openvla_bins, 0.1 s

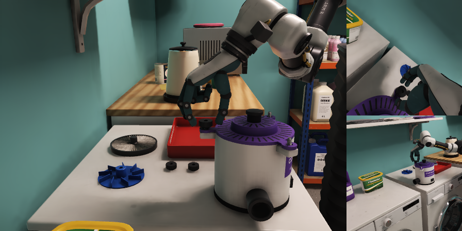R 67 6 619, 3 96 27, -100 1 6, 37, tips 15 21 125, 24 73 125, 6 73 125, -10 40 66, -21 40 59. Base. Camera 354, -3 -96 -28

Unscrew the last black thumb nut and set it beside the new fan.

128 128 128 128 165 139 70 128 128 128 128 128 128 128 128 128 128 128 128 128 128 128 128 128 128
